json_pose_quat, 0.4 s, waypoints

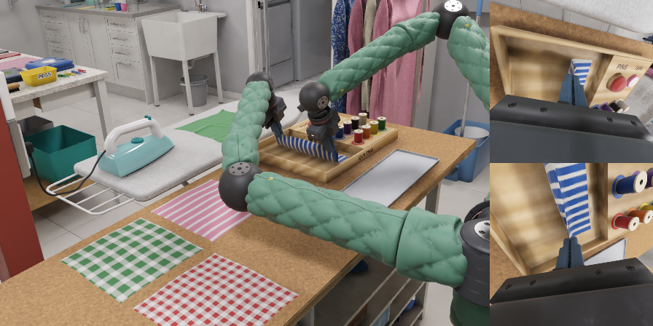R 659 -215 72, -3 -42 -91, -8 -90 42, 2. L 870 -234 72, -3 -42 -91, -9 -90 42, 2. Base. Camera -46 1071 706, 58 -70 -42, -79 -61 -5
{"right": {"position": [0.659, -0.215, 0.072], "rotation": [0.217, 0.975, -0.044, -0.008], "gripper": 0.002}, "left": {"position": [0.870, -0.234, 0.072], "rotation": [0.213, 0.976, -0.046, -0.008], "gripper": 0.002}, "base": [0.000, 0.000, 0.000]}

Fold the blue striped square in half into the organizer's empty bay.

{"right": {"position": [0.661, -0.194, 0.054], "rotation": [0.271, 0.961, -0.043, -0.011], "gripper": 0.005}, "left": {"position": [0.872, -0.213, 0.054], "rotation": [0.271, 0.961, -0.045, -0.012], "gripper": 0.005}}
